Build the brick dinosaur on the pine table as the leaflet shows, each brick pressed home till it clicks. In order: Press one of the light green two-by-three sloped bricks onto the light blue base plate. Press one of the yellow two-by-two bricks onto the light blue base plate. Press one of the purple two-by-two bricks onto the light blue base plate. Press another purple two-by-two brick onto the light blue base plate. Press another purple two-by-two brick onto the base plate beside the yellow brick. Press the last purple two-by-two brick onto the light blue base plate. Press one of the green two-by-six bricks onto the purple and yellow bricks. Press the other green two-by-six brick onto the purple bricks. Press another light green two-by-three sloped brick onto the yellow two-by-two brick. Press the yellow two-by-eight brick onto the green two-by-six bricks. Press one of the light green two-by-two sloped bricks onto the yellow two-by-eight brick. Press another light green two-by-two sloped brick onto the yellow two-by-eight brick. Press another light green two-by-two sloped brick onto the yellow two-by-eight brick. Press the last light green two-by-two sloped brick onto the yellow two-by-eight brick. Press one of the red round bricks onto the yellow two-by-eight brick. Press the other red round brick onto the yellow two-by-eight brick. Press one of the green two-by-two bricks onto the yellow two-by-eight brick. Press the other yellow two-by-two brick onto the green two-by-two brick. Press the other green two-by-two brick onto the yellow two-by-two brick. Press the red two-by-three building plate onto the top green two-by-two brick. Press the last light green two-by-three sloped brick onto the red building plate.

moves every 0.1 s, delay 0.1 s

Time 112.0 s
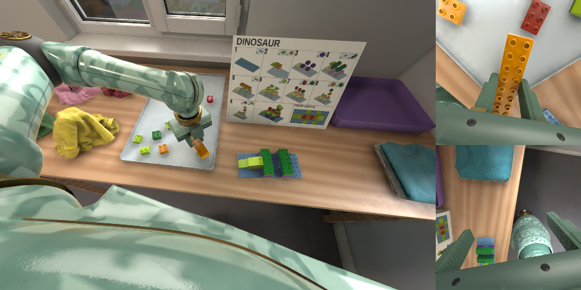C562 R636541268500600500526500403110e629516202 L485608310499600500577500564031e412542321

L552495488500480499500
L552496489500480499500
L552496489500481499500
L553496488500481499500
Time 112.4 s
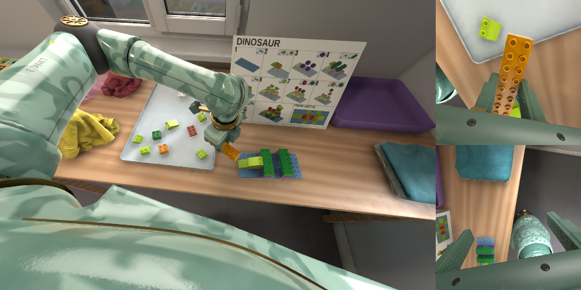C562 R636541268500600500526500403110e629516202 L508607305499600500555500584031e437539325

L553495488500480499500
L552495489501481499500
L552496489501481499500
L552497489500480498500
